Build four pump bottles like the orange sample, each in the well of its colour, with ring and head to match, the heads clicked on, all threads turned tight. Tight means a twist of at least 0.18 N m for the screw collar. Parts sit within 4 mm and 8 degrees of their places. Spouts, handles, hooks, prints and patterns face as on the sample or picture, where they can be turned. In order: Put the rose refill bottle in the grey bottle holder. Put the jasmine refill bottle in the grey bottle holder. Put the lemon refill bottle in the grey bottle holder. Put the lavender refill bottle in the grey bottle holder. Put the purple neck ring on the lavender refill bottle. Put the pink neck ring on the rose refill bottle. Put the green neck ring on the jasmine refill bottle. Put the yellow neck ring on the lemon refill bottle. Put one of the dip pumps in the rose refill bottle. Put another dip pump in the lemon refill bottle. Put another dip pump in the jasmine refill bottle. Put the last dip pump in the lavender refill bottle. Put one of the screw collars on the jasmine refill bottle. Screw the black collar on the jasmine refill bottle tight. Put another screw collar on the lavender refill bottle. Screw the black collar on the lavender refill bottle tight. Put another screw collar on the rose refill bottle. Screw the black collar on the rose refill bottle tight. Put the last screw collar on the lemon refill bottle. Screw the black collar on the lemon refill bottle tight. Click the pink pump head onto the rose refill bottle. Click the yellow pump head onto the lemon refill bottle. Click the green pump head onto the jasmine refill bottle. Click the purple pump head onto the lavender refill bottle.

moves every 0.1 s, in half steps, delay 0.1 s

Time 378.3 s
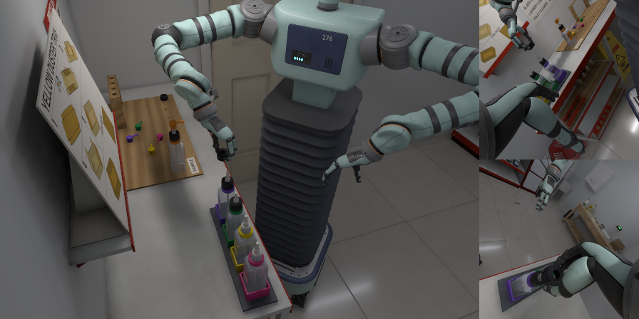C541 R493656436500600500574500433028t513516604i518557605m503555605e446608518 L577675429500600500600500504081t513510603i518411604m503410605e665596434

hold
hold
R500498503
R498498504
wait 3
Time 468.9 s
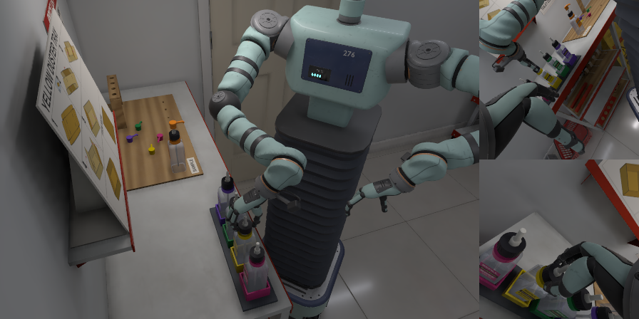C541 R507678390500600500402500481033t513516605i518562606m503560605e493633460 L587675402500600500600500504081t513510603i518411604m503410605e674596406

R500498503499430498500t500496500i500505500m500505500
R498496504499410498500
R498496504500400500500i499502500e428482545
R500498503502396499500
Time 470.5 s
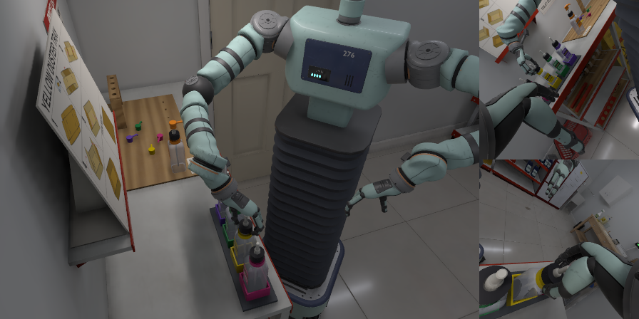C541 R508678390500600500588500452041t513512605i518566606m503566605e474627471 L587675401500600500600500504081t513510603i518411604m503410605e674597406

hold
hold
Rt500506500i500494500m500495500
hold
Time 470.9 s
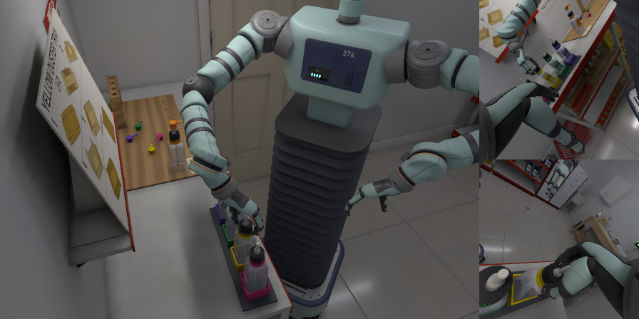C541 R508678390500600500588500452041t513512605i518566606m503566605e474627471 L587675402500600500600500504081t513510603i518411604m503410605e674597406

R500496503501502502500m500495500
Rt500505499i500496499m500498499
R500496506500504500500t501516496i500489497m500496498
R500496506499510498500t502525492i500483495m500493498
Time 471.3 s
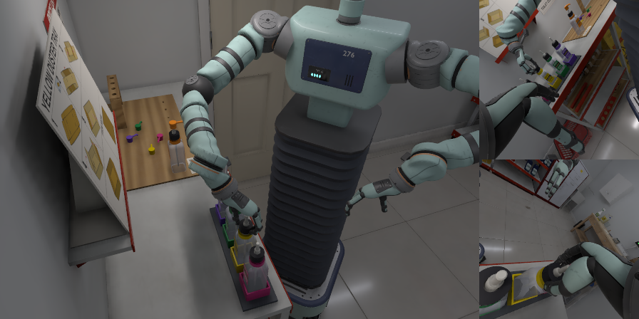C541 R508678390500600501587501451031t513517604i518561605m503561605e474627471 L587675402500600500600500504081t513510603i518411604m503410605e674597406

R500498503500532500500t502525492i499483495m500493498
R498498501500556500500t503523493i499483495m500493498
R497496503498576501500t503520494i499484495
R498496504498586501500t504517496i499487497m501495499
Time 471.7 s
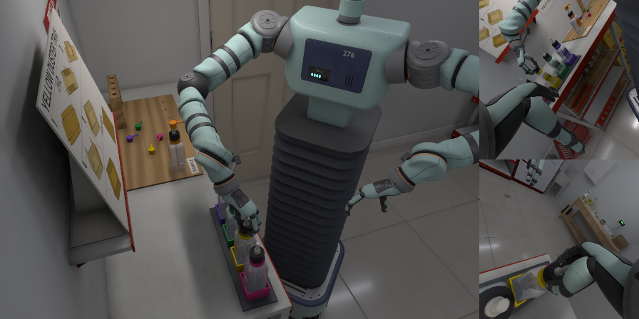C541 R507678390499600501567501426028t511520604i518560605m503560604e470626475 L587675402500600500600500504081t513510603i518411604m503410605e674597406

R500496503499588498500t503513497i499490498m501496499
R500498503499588498500t503510498i499492499m501498500
R500498503500592500500t503507499i499494499m500498500
R498498501500598500500t502505499i499495499m500499500
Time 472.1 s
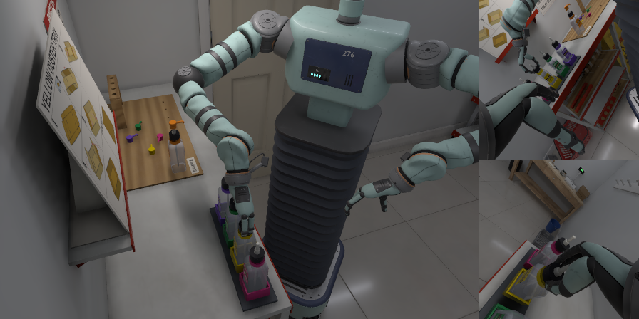C541 R507678391500600501506501400029t512519604i518560605m504560605e467623477 L587675402500600500600500504081t513510603i518411604m503410605e674597406

R498498501500602500500t502505499
R498496501500604500500t502504499i499496499
R500496503501604502500t502506499i499495499
R498498504501602502500t502510498i500493498m500498499
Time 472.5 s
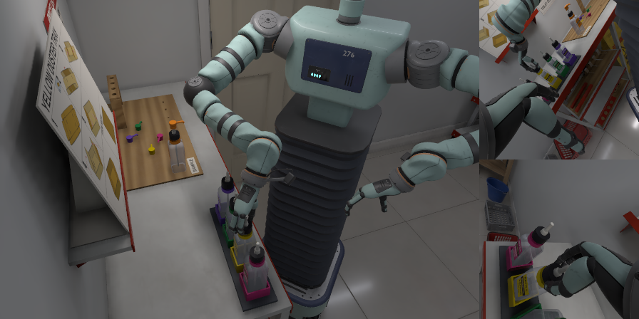C541 R507678391501600500434501425030t513517604i518560605m503560605e475627470 L587675402500600500600500504081t513510603i518411604m503410605e674597406

R498498504501592502500t502514497i500491498m500497499
R500496506503576503500t502515497i500490498
R501496504501546502500t502516497i499490498m500496499
hold
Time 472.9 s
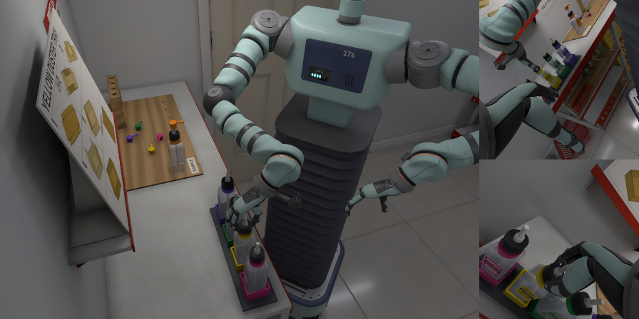C541 R507678391501600500403501478029t513519604i518560605m503559605e489629460 L587675401500600500600500504081t513510603i518411604m503410605e674597406

Rt502513497m500497499
Rt502510498i499492498
R498498504t502508499i499493499m500498500
Rt502507499i499494499m501499500
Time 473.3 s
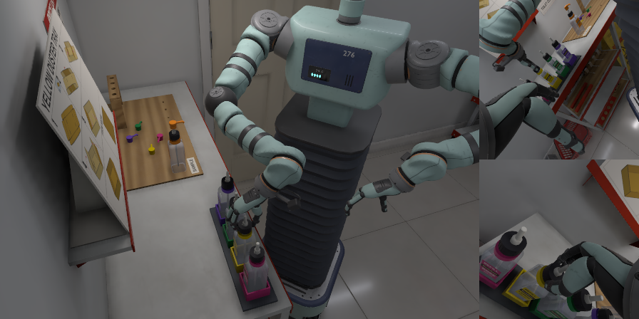C541 R507678391501600500402500480029t513519604i518560605m503559605e491629459 L587675402500600500600500504081t513510603i518411604m503410605e674597406

Rt502506499i500495499
R498498504t502505499i500496499
R498498504t501504499m500499500
hold
Rt501507499i499495499
Rt502511498i499493499m500498499
Rt501506499i500496499m500499499
Rt500499500i501500500m501500500
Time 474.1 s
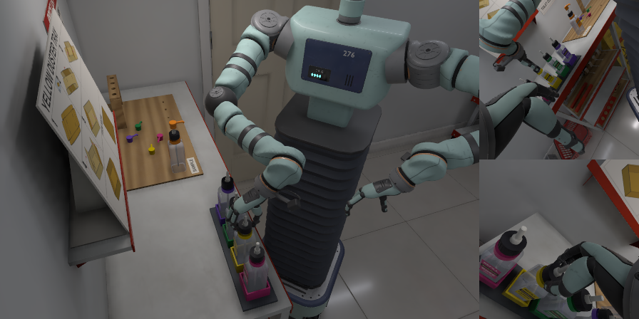C541 R507678391500600500402500480029t513518604i518560605m503559605e491629459 L587675402500600500600500504081t513510603i518411604m503410605e674597406

R500498503500498500500t500498500i500501500m500501500
R498498504500494500500t500498500i500502500m500502500
R498496504500480500500t500498500i500503500m500503500
R500496503500456500500t500497500i500503500m500504500
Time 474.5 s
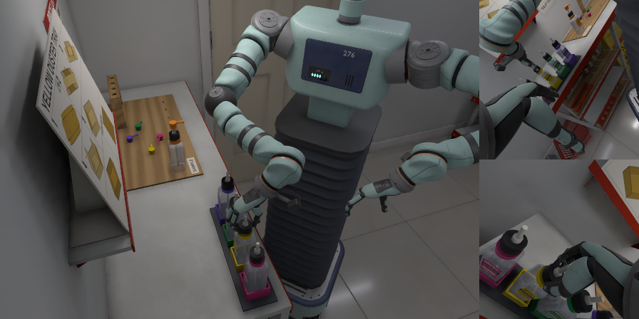C541 R507678391500600500403501476033t513516604i518562605m504561605e490629460 L587675401500600500600500504081t513510603i518411604m503410605e674597406

R500498503500434500500t500496500i500503500m500504500
R498498504500416500500t500498500i500503500m500503500
R498496504499404498500e435488547
R498496501499402498500
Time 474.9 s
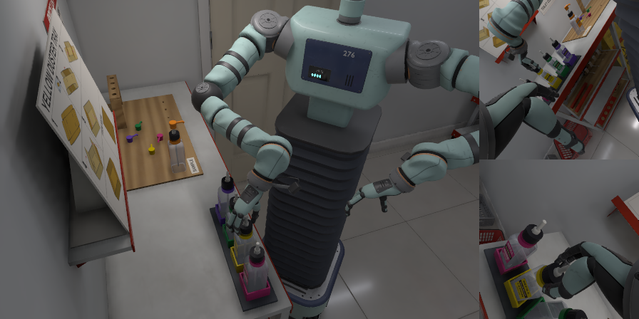C541 R507678391500600501430500429040t513513604i518565605m504565605e481630466 L587675402500600500600500504081t513510603i518411604m503410605e674597406

R500498503499400498500
R500498503502400499500m500501500
R501496502502404499500
R500496500500410497500
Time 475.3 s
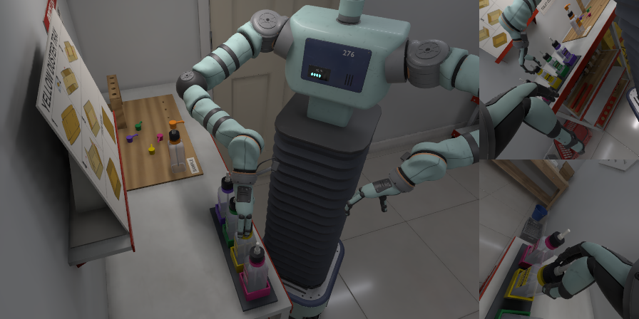C541 R507678391499600501499501400041t513513604i518566605m504566605e469626476 L587675402500600500600500504081t513510603i518411604m503410605e674596406

R498494501499414496500
R498494501499416498500
R500496500499420498500
R501496502500424497500
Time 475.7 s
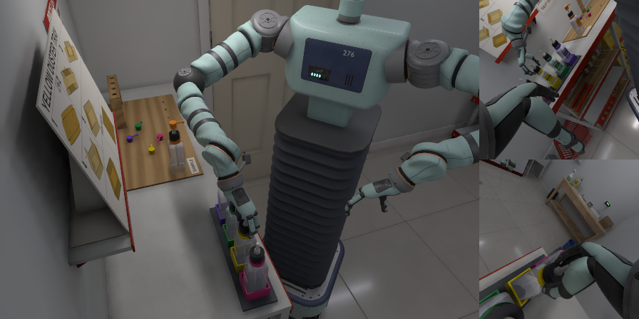C541 R507678391499600500560501420041t513512604i518566605m504566605e467624477 L587675402500600500600500504081t513510603i518411604m503410605e674596406

R503496503499442498500
R503496503499472498500
R501498504500494500500
hold
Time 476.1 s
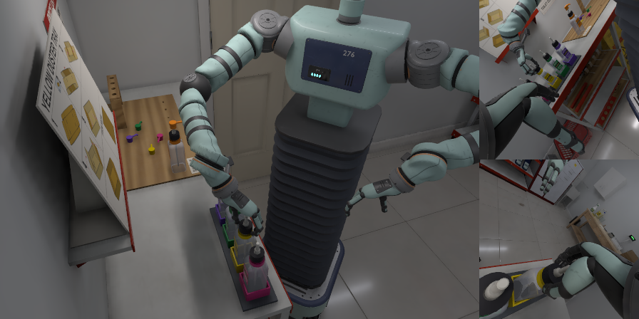C541 R508678391501600500583500445041t513512604i518566605m504566605e472626472 L587675401500600500600500504081t513510603i518411604m503410605e674596406

R498496504
hold
hold
R498496501
hold
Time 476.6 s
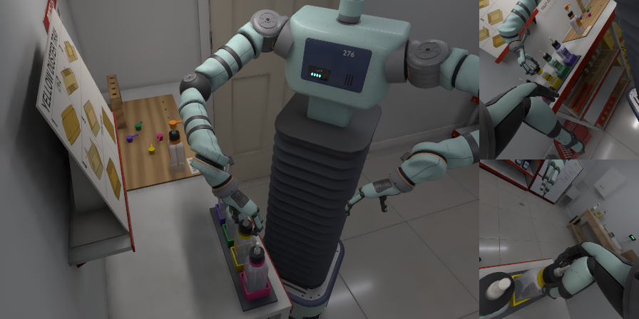C541 R508678391500600500583500444041t513512604i518566605m504566605e472626472 L587675402500600500600500504081t513510603i518411604m503410605e674596406

hold
hold
Rt500505500i500495500m500496500
R500496503500502500500
Rt500505500i500495500m500496500
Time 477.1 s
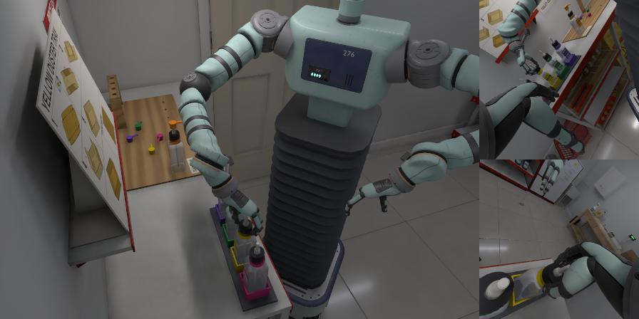C541 R508678391500600500583500444038t513514604i518564605m504565605e472626472 L587675402500600500600500504081t513510603i518411604m503410605e674596406

R501496502500502500500t500501500i500499500
R501498502500504500500t500511498i499492499m500497500
R500498503500510500500t502525492i499483495m500493498
R498498504500530500500t504535486i499476492m500489497
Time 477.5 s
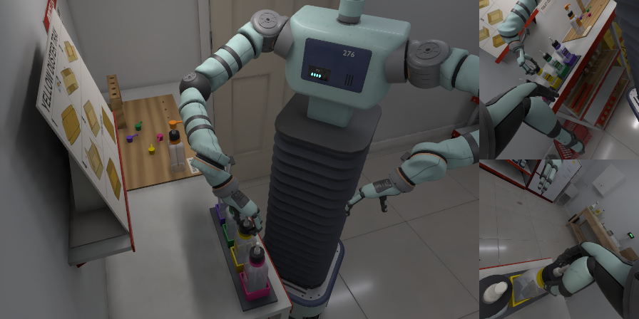C541 R508678390500600500581500441030t513518604i518560605m504561605e472626472 L587675402500600500600500504081t513510603i518411604m503410605e674596406

R498498504500550500500t504529489i499479493m500492497
R498496504498566501500t504525492i499481494m500492498
R500496503498578501500t503519495i499485496m500494499
R500498503500580500500t503514496i499488497m500496499
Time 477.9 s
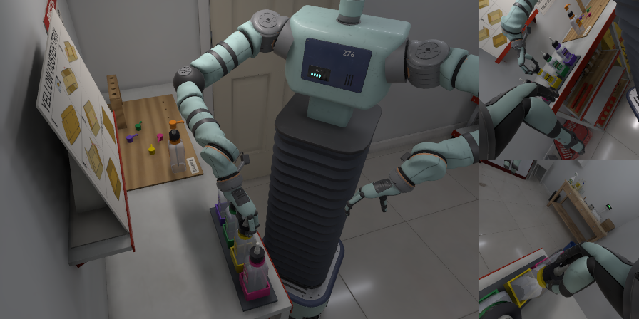C541 R507678391499600500550501413027t512520604i518560605m504559604e467623476 L587675402500600500600500504081t513510603i518411604m503410605e674596406

R500498503500580500500t503510498i499491498m500498500
R500498503500586500500t503507499i499493499m500499500
R498498501499592498500t502505499i499495499m500501500
R498498501500596500500t502504499i499496499
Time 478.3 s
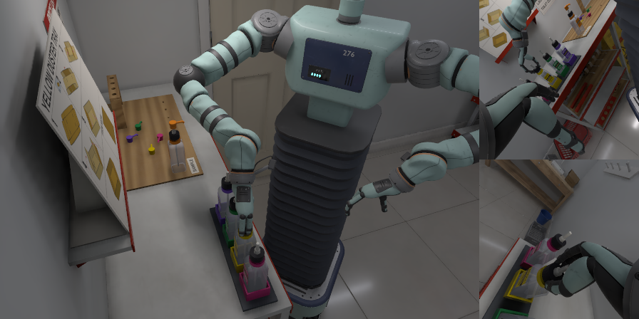C541 R508678391500600501488501401029t512519604i518560605m503560605e468622475 L587675402500600500600500504081t513510603i518411604m503410605e674596406

R500498503500600500500t502504499i499497499
R500498503500600500500t502505499i500495499m500499500
R500498503501596502500t502509499i500493499m500498500
R500496503501586502500t502515497i500489498m500496499
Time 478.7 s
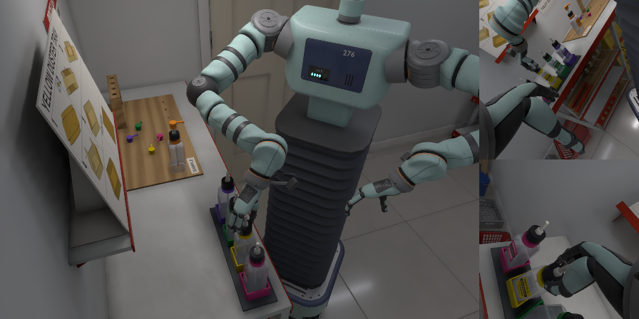C541 R507678391501600500424501435030t513518604i518560605m503560605e477626467 L587675402500600500600500504081t513510603i518411604m503410605e674596406

R500496503501570502500t503518496i499487497m500495499
R500498506501540502500t502516496i499488497m500496499
Rt502513497i499490498m500497499
R498496504500502500500t502510498i499492498m500498499
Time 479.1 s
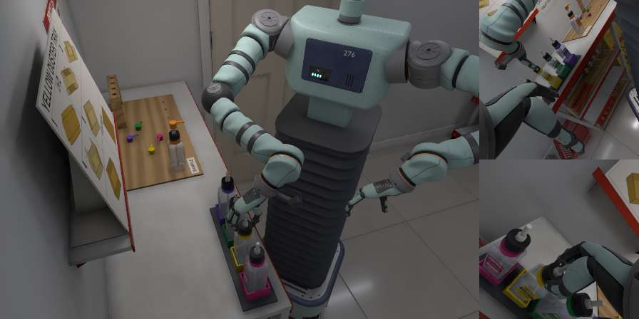C541 R508678391500600500404500472028t513519604i518560605m503559605e488626460 L587675401500600500600500504081t513510603i518411604m503410605e674596406

Rt502507499i499493499m500499500
Rt502506499i499494499
R500498503t501504499i500496499m500499500
Rt500502500i500499500m500499500
Rt499500500i500501500m500501500
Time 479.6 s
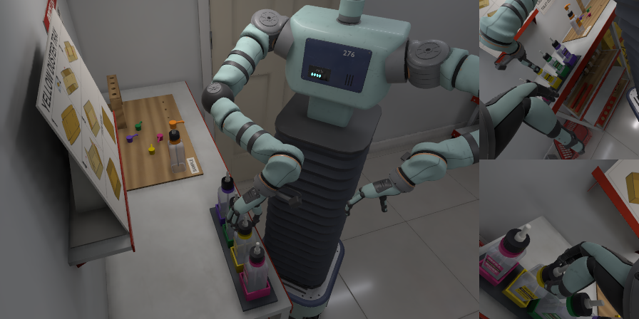C541 R507678391500600500404500472029t513518604i518560605m503559605e488626460 L587675402500600500600500504081t513510603i518411604m503410605e674596406

R498498504500496500500t500499500
R498498504500490500500t500499500i500502500m500503500
R498496504500472500500t500498500i500503500m500503500
R500496503500452500500t500496500i500505500m500505500e463496522
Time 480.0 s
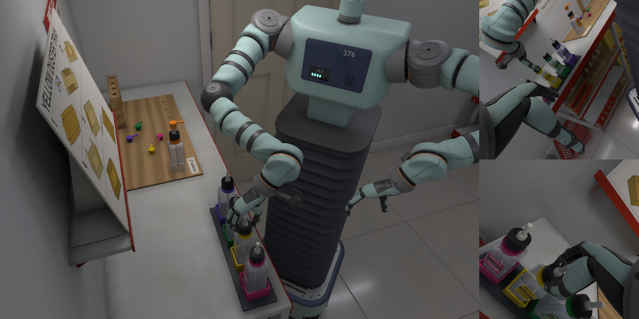C541 R507678391500600501406500466033t512517605i518562606m503561605e488626460 L587675402500600500600500504081t513510603i518411604m503410605e674596406

R498498501499432498500
R498498501499416498500i500502500
R498496504500410500500
R500496503500410500500m500501500e449484542
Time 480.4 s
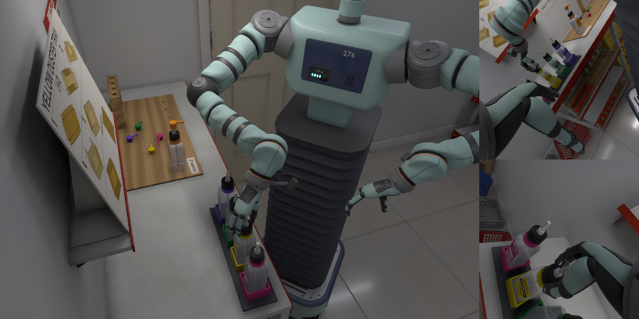C541 R507678391500600501439500421040t512513605i518566606m503565605e477626467 L587675402500600500600500504081t513510603i518411604m503410605e674597406

R501496502500410497500
R500496503500410497500
R500498503499414498500
R500498503499418498500
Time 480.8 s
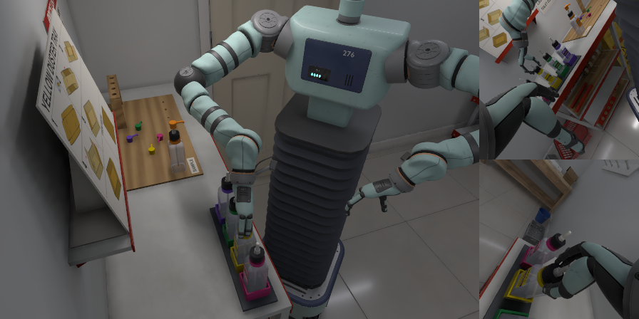C541 R508678391499600501503501400041t512513605i518566606m503566605e468623475 L587675402500600500600500504081t513510603i518411604m503410605e674597406

R498496501500422497500
R498494501500428497500
R501494502499432498500
R501498502500440500500
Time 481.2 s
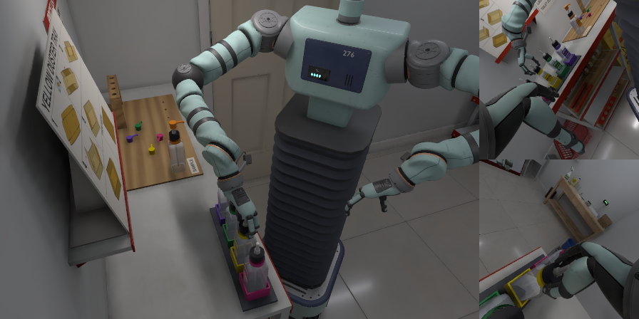C541 R507678391500600500557501418041t512513605i518566606m503566605e467621476 L587675402500600500600500504081t513510603i518411604m503410605e674597406

R500498503500464500500
hold
R501496504500498500500
hold
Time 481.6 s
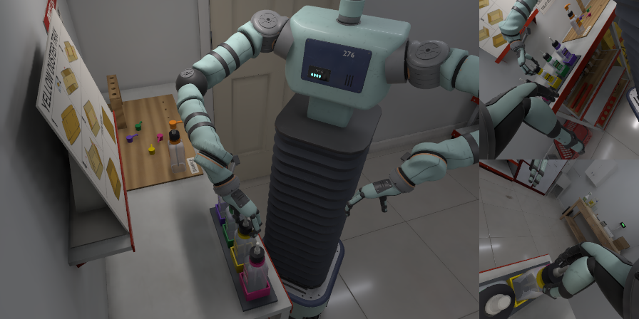C541 R508678391500600500574500433041t512513605i518566606m503566605e469623474 L587675401500600500600500504081t513510603i518411604m503410605e674597406

Rt500503500i500496500m500497500
Rt500505500i500494500m500495500
Rt500505500
R500498503500502500500t500505500i500494500m500495500
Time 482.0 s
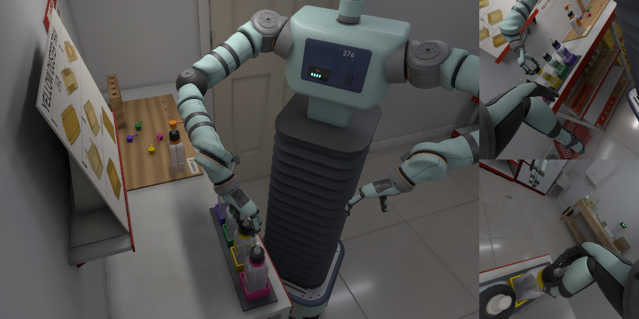C541 R508678391500600500574500433035t512515605i518562606m503563605e470623474 L587675402500600500600500504081t513510603i518411604m503410605e674597406

R500498503500504500500t500504500i500494500m500495500
R500496503500504500500t500499500i500499500m500495500
R500496503500510500500m500495500
R498498501498530501500t501507499i500493499m500499500
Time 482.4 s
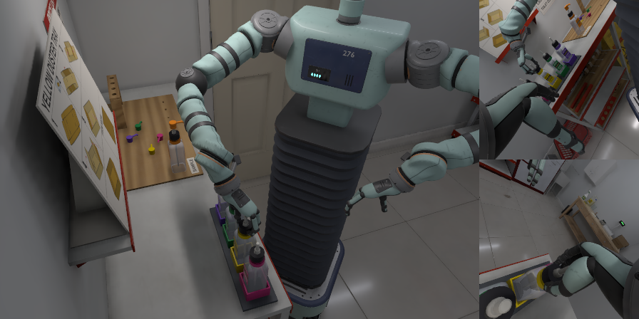C541 R508678391500600501572501431031t512516605i518560606m503558605e469623474 L587675402500600500600500504081t513510603i518411604m503410605e674597406

R498498501498552501500t502520495i499486496m500496498
R498498504500566500500t502522495i499486496
R500498506500574500500t503523494i499485496m501495498
R501498504499580498500t504525493i499483495m501494498e503504497
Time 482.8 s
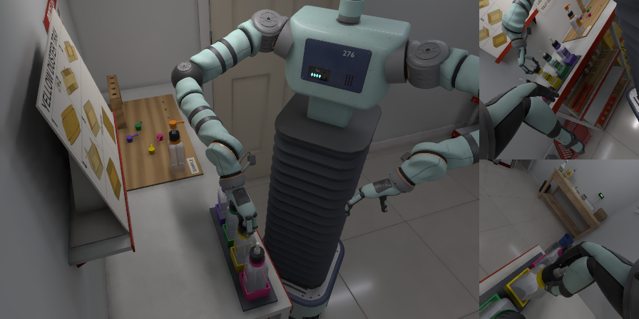C541 R508678391499600501538501407028t511518604i518558606m503558605e466619476 L587675402500600500600500504081t513510603i518411604m503410605e674597406

R498496501499582498500t504527491i499481493m501492497
R498496501500570500500t505530490i499479493m500491497
R500498503500554500500t505531489i499478492
R500498503498540501500
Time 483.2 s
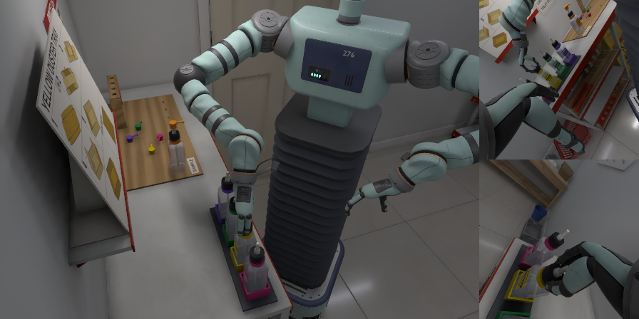C541 R508678391500600501484501401027t511518604i517558606m503558605e468620474 L587675402500600500600500504081t513510603i518411604m503410605e674597406

R500496503500530500500
R498496504500526500500
R498498504500524500500
R500498503500524500500t509531488
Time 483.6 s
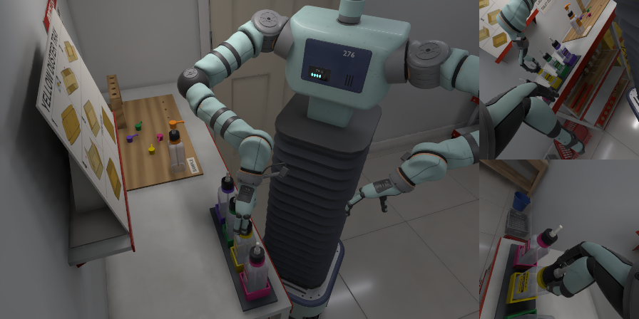C541 R508678391500600500462500408027t508519604i517558606m503558605e471622472 L587675401500600500600500504081t513510603i518411604m503410605e674597406

R498496504500524500500
R498496504500524500500t511531488m500490496
R498498504500524500500
R498496504500524500500t513530489
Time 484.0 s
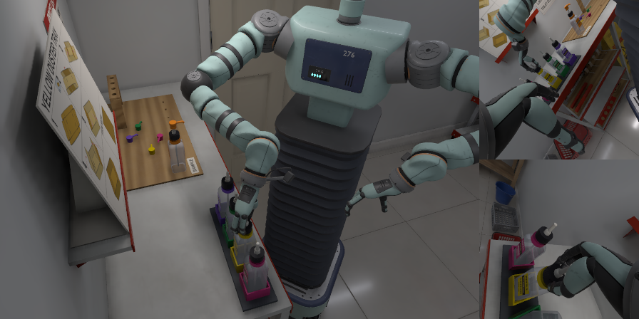C541 R508678391500600500446500416026t507519604i518558606m503558605e473623469 L587675401500600500600500504081t513510603i518411604m503410605e674597406

R498496504501526502500
R498496504501526502500
R498496504500524500500t515531488
R498498504500526500500
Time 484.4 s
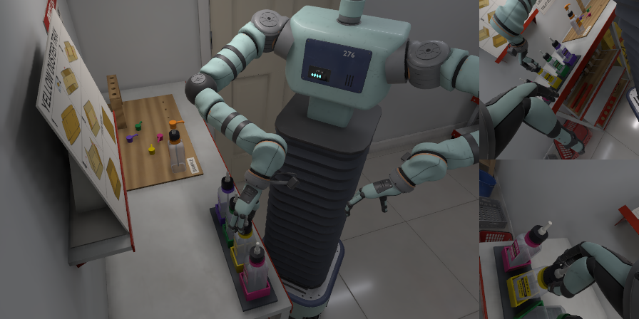C541 R508678391500600501432501427026t507519604i518558606m502558605e477623467 L587675401500600500600500504081t513510603i518411604m503410605e674597406

R498498504500526500500
R497496505500526500500
R497498505500524500500t516531488m501489496
R497498505500516500500
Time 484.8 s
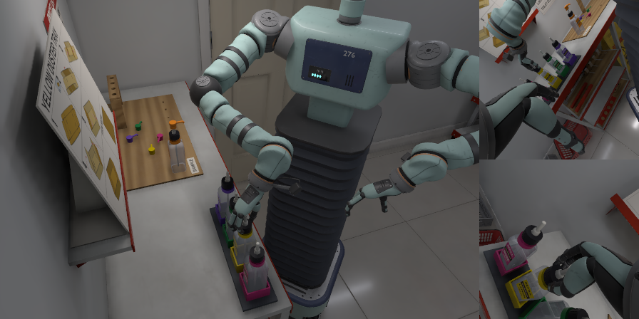C541 R508678390500600500420500440026t507519604i518557605m503559605e480624464 L587675401500600500600500504081t513510603i518411604m503410605e674597406

hold
Rt518531488
hold
R498496504500500500500
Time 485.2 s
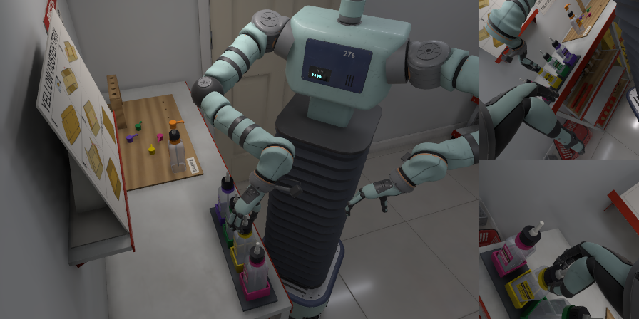C541 R508678390500600500418500443026t507519604i518557605m503559605e481624463 L587675401500600500600500504081t513510603i518411604m503410605e674597406

hold
Rt518532487
hold
Rt514528490i498482494m500490497
Rt507512498i499492498m500496499
Rt499500500i500501500m500501500
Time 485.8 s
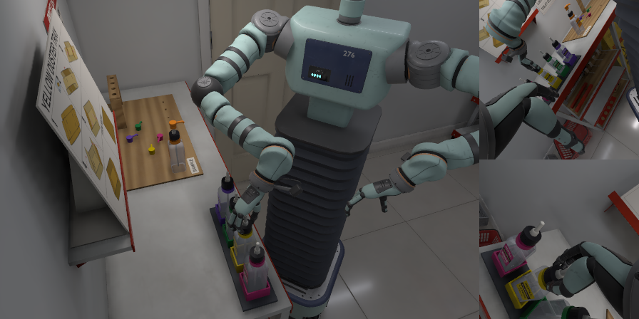C541 R508678390500600500419500442027t509519604i518557605m503559605e481624463 L587675401500600500600500504081t513510603i518411604m503410605e674597406

Rt499499500i500501500
Rt500499500i500502500m500502500
Rt501498500i500502500m500502500
R500498503t502496500i500505500m500504500
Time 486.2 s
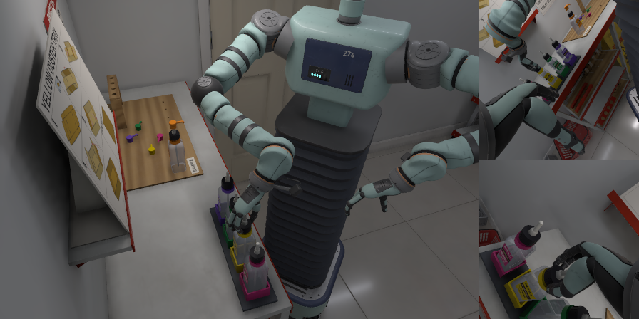C541 R508678391500600500418500443031t507516604i519559606m503561606e481624463 L587675402500600500600500504081t513510603i518411604m503410605e674597406

Rt504493500i499509500m500507500
Rt504496500i499507500m501505500
Ri499504500m501501500
Rt502501500
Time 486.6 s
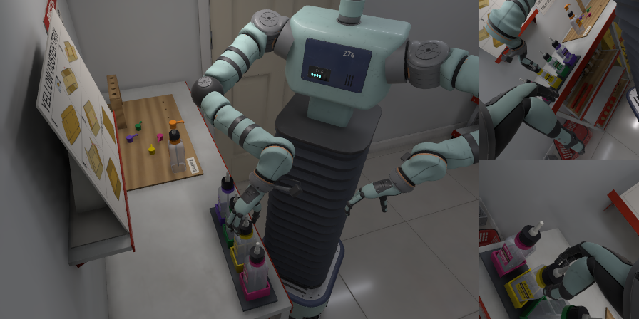C541 R508678391500600500418500443043t511511604i518566606m503567606e481624463 L587675402500600500600500504081t513510603i518411604m503410605e674597406

hold
Rt501501500i500499500
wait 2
R500496503500502500500e504510502
Re511534506
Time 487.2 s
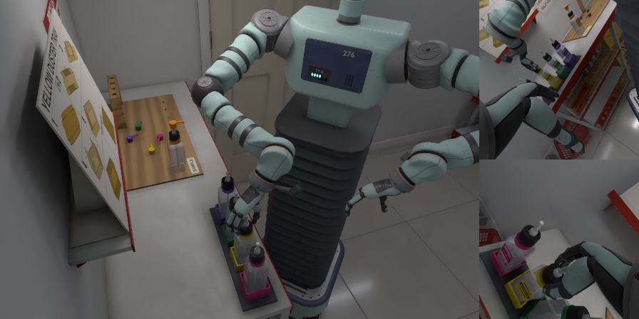C541 R508678391500600500418500443041t512512604i518566606m504566606e481624463 L587675402500600500600500504081t513510603i518411604m503410605e674597406

Re516554512
Re520560514
Re523554514
R498500504498502501500
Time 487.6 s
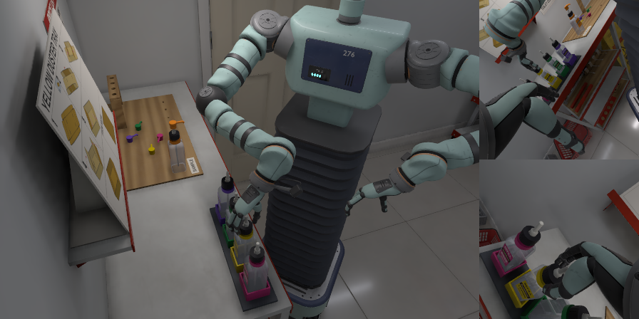C541 R508678390501600501417501444041t512512604i518566606m504566606e484634466 L587675402500600500600500504081t513510603i518411604m503410605e674597406

hold
R500498503
hold
hold
R497474505t500497500i500503500m500503500
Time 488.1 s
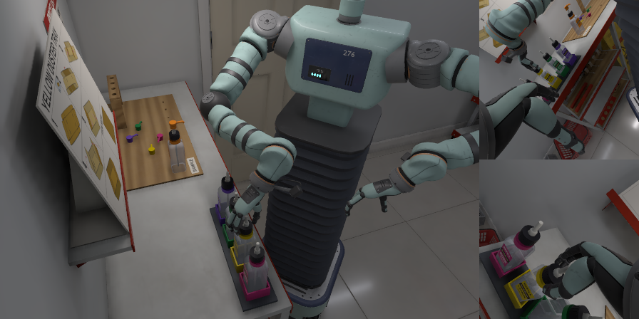C541 R508678390500600500417500444041t512512604i518566606m504566606e486637467 L587675402500600500600500504081t513510603i518411604m503410605e674596406

R494450511500502500500t500493500i500508500m500508500
R489436523500504500500
R479430537500504500500
R466434556500506500500
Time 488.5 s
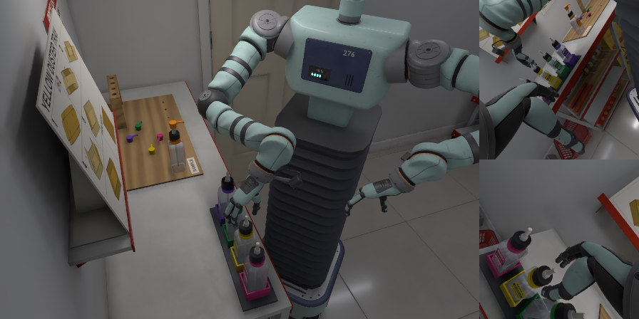C541 R506670393500600500416500446052t512508604i518572606m504572606e484635467 L587675401500600500600500504081t513510603i518411604m503410605e674596406

R455440574500506500500e438472536
R449452584501506502500e420442546
R446464590503506500500e421436556
R447472591502506499500e433452566
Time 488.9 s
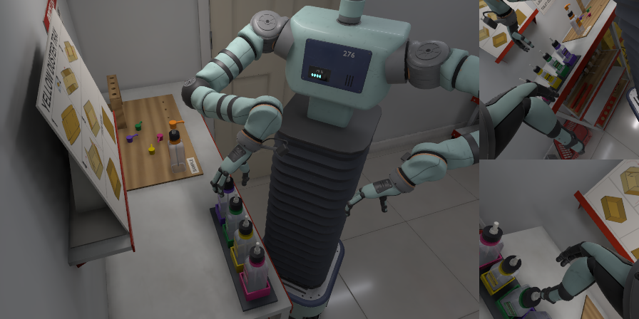C541 R498657407500600499414499449056t512506604i518574606m504574606e470629476 L587675402500600500600500504081t513510603i518411604m503410605e674597406

R447478594503506500500e441470578
R447484594503504500500
R446488593503504500500
R444494594503504500500
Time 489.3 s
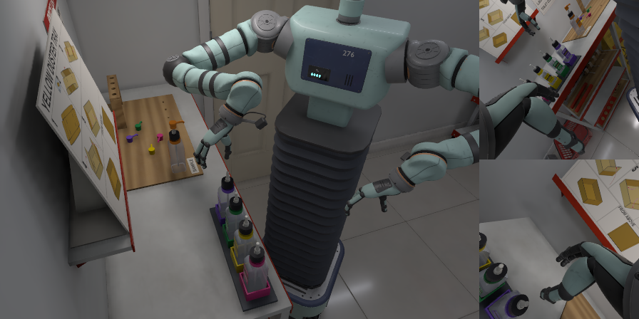C541 R486652427500600499412499452056t512506604i518574606m504574606e457621493 L587675402500600500600500504081t513510603i518411604m503410605e674596406

R444496594502504499500e471492610
R444500594502506499500e481494615
R445504596e490486623
R445506596501504502500e500474630
